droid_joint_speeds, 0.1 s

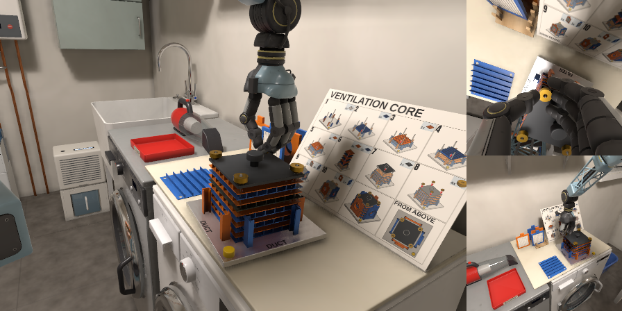R joints -7 28 -25 109 16 46 65, 663 -135 177, 0 0 -100, -3 -100 0, 20, tips 0 -20 175, 30 14 176, 0 24 179, -30 15 176. Torso joints 529. Base. Camera 92 -519 402, 71 60 -36, 65 -76 3

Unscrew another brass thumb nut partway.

[0.34, -0.06, 0.42, 0.01, -0.28, -0.04, -1.56, 0.96, 0.000, 0.000, 0.000, 0.000, 0.000, 0.000, 0.000, 0.000, 0.000, 0.000, 0.000, 0.000, -0.001, 0.000, 0.000, 0.00]
